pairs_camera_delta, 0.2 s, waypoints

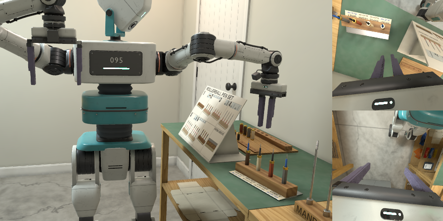R -351 -95 1042, -3 98 21, 98 -1 20, 128. L 390 55 1292, -4 98 20, -72 -17 67, 24. Base. Camera 486, 3 -98 -21

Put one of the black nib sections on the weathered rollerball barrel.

R: position x=+0 y=+0 z=+0 | L: position x=+23 y=-4 z=+47 rotation rx=+0.5 ry=-5.2 rz=-1.8 | base forward=+0 left=+0 turn_left=+0.0
